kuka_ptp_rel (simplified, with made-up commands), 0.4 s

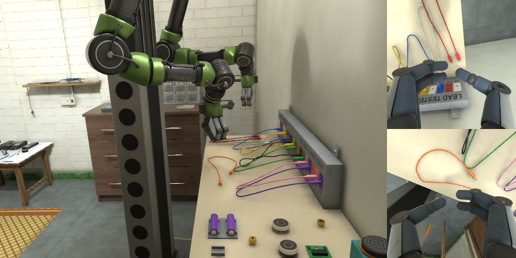R joints -35 -34 116 35 -86 82, 179 -87 901, 6 -6 -100, 63 -77 8, 17, tips 0 -18 129, 12 16 131, -12 16 130. L joints -10 -29 122 -40 -93 -91, 282 257 952, 0 -1 -100, 15 99 -1, 13, tips 0 15 129, 12 -14 131, -12 -15 131. Torso joints 801. Base. Camera 321 -1067 1225, -21 94 -27, 98 20 -5

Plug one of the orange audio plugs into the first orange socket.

R: PTP_REL {A1 20.42, A2 0.58, A3 -2.39, A4 -18.07, A5 -15.60, A6 -44.66}
L: GRIP(12.6)
